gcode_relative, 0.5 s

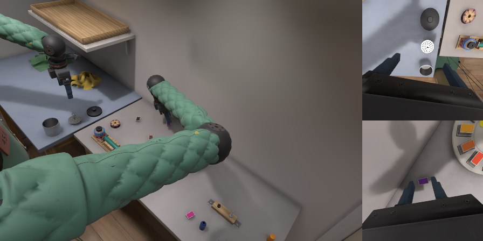R 785 213 53, 28 -19 -94, -54 -84 1, 43. L 398 503 183, 0 0 -100, 0 -100 0, 110. Camera 209 -487 853, 51 54 -67, 78 -61 10

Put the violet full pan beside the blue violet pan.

T1 G91 G1 X0.7 Y1.9 Z-9.9 A0.1 B-0.3 C0.4 S43.0
T2 G91 G1 X-0.2 Y-0.4 Z0.3
